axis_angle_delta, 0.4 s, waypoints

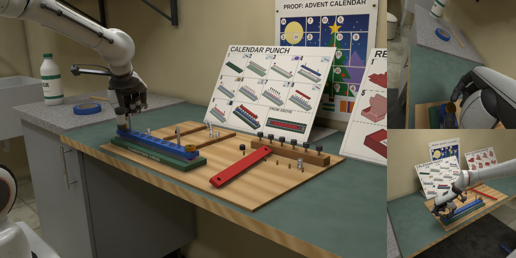R 530 243 915, 2 2 -100, 62 78 3, 15, tips 23 40 155, 26 90 156, 9 62 100, -14 58 88, -31 58 80. Base. Camera -57 -750 1229, 63 72 -28, 74 -67 -5

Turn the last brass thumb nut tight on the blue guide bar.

position: 0.0 0.0 0.0; gripper: 0.4; thumb: -1.4 0.8 -0.1; index: 1.4 -0.8 -0.1; middle: 0.0 0.0 -0.1; ring: 0.0 0.0 0.0; little: 0.0 0.0 0.0
base: 0.0 0.0 0.0
